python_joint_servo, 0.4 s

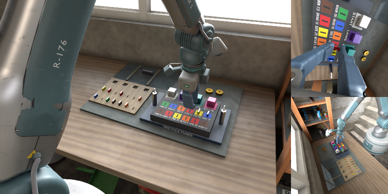R joints 13 30 113 7 26 72, 569 -109 89, 21 0 -98, 98 -1 21, 17. Torso joints 144. Base. Camera -29 -254 559, 71 37 -60, 44 -90 -4
arm.servo_j([0.223, 0.515, 1.964, 0.116, 0.456, 1.257])
arm.gripper.move(0.017)
torso.move(0.144)
base.move(0.000, 0.000, 0.000)

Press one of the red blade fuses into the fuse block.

arm.servo_j([0.224, 0.540, 1.973, 0.114, 0.415, 1.254])
arm.gripper.move(0.000)
